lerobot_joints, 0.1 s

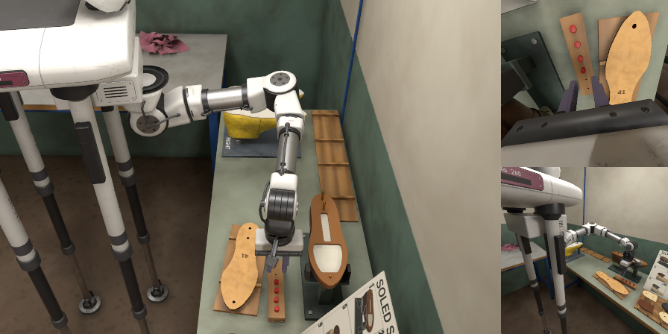R joints 1 99 98 108 -97 -80 -7, 523 -389 80, 0 1 -100, -98 18 0, 26. Torso joints 626. Base. Camera 345 -1068 1041, 12 73 -67, 99 -16 0
{"j1.pos": 0.9, "j2.pos": 99.5, "j3.pos": 97.6, "j4.pos": 107.5, "j5.pos": -97.1, "j6.pos": -80.5, "j7.pos": -7.1, "grip.pos": 24, "t1.pos": 626.3, "forward.pos": 0.0, "left.pos": 0.0, "turn_left.pos": 0.0}

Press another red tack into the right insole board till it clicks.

{"j1.pos": 2.4, "j2.pos": 99.8, "j3.pos": 98.2, "j4.pos": 106.4, "j5.pos": -97.1, "j6.pos": -79.7, "j7.pos": -7.2, "grip.pos": 24, "t1.pos": 626.0, "forward.pos": 0.0, "left.pos": 0.0, "turn_left.pos": 0.0}
